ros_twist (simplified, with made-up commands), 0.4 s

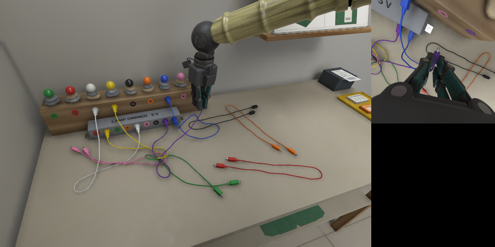R 729 -558 919, 0 0 -100, -32 -95 0, 11. Base. Camera 371 -55 1351, 48 -58 -66, -75 -66 4

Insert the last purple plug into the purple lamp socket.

twist: {linear: {x: 0.038, y: -0.115, z: -0.039}, angular: {x: 0.01, y: -0.01, z: -0.41}}
gripper: {position: 0.000}
cmd_vel: {linear: {x: 0.000, y: 0.000}, angular: {z: 0.000}}
